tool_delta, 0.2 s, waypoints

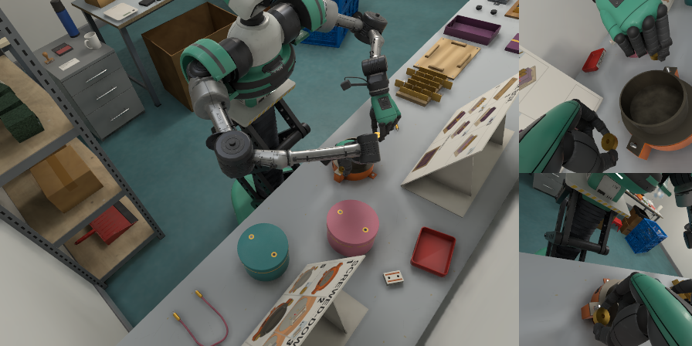R 147 842 667, 0 100 0, -19 0 98, 10, tips 15 29 124, 16 63 125, 7 45 63, -10 42 56, -22 42 51. L 280 846 802, 0 100 0, -26 0 97, 10, tips 15 -30 124, 15 -66 125, 6 -45 64, -10 -42 57, -22 -42 52. Base. Camera 1778, -10 77 62, 99 13 0

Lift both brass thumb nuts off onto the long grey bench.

R500486501500500536490t501513496i502487496m500500500r500500500l501499501 L487494519501500523490t501489497i501512497m500500499r500499499l500500500
